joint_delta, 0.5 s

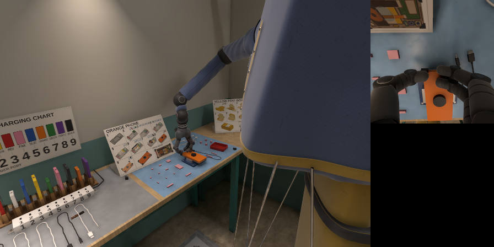R joints 79 67 -118 108 -54 -16 -108, 559 -494 46, 0 0 -100, -57 -82 0, 15, tips 0 -19 158, 15 18 161, -15 18 160. Torso joints 917. Base. Camera 155 648 676, 30 -89 -33, -95 -30 -5

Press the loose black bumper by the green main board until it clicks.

R506503503508488498507501t500500501i500500500m500500500 B500500500
